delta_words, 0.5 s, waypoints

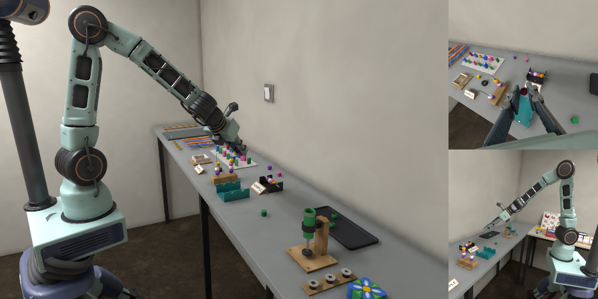R 49 325 1041, 42 68 60, 83 -1 -56, 19. Base. Camera 516, -1 30 96, 100 3 0

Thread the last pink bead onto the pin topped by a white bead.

R left 88 down 21 away 69 tipaway 3 ccw 17 tipright 1 close 6 B500500500
